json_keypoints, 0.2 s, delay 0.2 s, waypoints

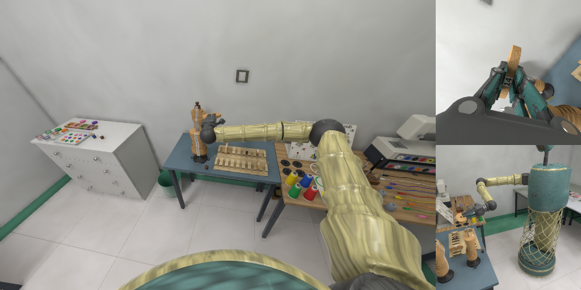R 921 -121 377, 97 -21 -15, -17 -9 -98, 15. Base. Head -10 40. Camera 134 -16 825, 75 -14 -64, -18 -98 0
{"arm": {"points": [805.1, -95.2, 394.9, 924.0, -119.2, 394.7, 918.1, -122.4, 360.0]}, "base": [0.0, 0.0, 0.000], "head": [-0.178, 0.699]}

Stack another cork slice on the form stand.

{"arm": {"points": [814.2, -0.6, 389.5, 928.3, -38.4, 396.6, 927.7, -38.8, 376.6]}}
